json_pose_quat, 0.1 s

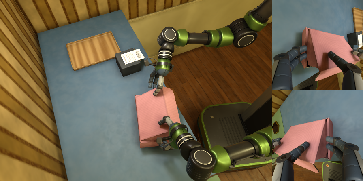R 640 -52 140, 35 44 -83, 4 -89 -45, 44, tips 0 -31 145, 12 30 147, -12 29 147. L 641 158 146, 35 -44 -83, -5 -89 46, 55, tips 0 36 145, 12 -36 147, -12 -36 147. Base. Camera 749 418 921, -3 -52 -86, -99 11 -3
{"right": {"position": [0.640, -0.052, 0.140], "rotation": [0.232, -0.956, 0.022, -0.179], "gripper": 0.044, "thumb": [0.000, -0.031, 0.145], "index": [0.012, 0.030, 0.147], "middle": [-0.012, 0.029, 0.147]}, "left": {"position": [0.641, 0.158, 0.146], "rotation": [0.235, 0.956, 0.017, 0.176], "gripper": 0.055, "thumb": [0.000, 0.036, 0.145], "index": [0.012, -0.036, 0.147], "middle": [-0.012, -0.036, 0.147]}, "base": [0.000, 0.000, 0.000]}

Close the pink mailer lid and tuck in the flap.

{"left": {"position": [0.639, 0.156, 0.158], "rotation": [0.255, 0.954, 0.036, 0.152], "gripper": 0.078, "thumb": [0.000, 0.049, 0.145], "index": [0.012, -0.046, 0.147], "middle": [-0.012, -0.046, 0.147]}}
